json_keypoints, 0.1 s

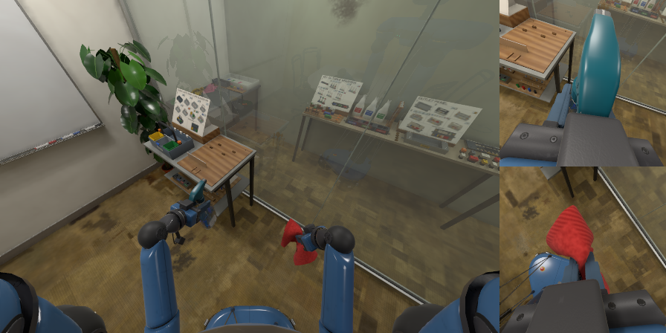R 388 -209 254, 39 21 -90, 47 -88 0, 13. L 490 190 357, 79 -38 -48, -43 -90 0, 38. Base. Camera 113 1 936, 71 0 -71, 0 -100 0
{"right": {"points": [341.8, -234.1, 361.5, 380.2, -194.7, 253.6, 395.8, -223.9, 253.6]}, "left": {"points": [394.5, 235.5, 414.3, 477.1, 164.1, 356.8, 501.9, 216.1, 356.9]}, "base": [0.0, 0.0, 0.000]}

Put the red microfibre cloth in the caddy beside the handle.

{"right": {"points": [341.3, -235.0, 361.6, 381.8, -199.3, 253.8, 393.2, -220.3, 253.7]}, "left": {"points": [393.6, 234.9, 415.2, 478.5, 167.9, 357.9, 499.2, 211.1, 358.0]}, "base": [26.2, 42.6, 0.001]}
